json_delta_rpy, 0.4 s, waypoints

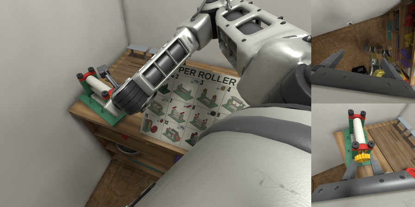R 436 -156 977, 72 -11 -69, 19 -92 34, 39. L 263 308 1148, 0 0 -100, 0 -100 0, 110. Base. Head -40 51. Camera 98 -49 1343, 48 -40 -78, -64 -77 0

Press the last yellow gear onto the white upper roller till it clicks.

{"right": {"position": {"x": 5.6, "y": -10.3, "z": -32.5}, "rotation": {"roll": -0.1, "pitch": 0.1, "yaw": 0.0}, "grip": 0.26}, "left": {"position": {"x": 0.1, "y": 0.0, "z": 0.0}}}
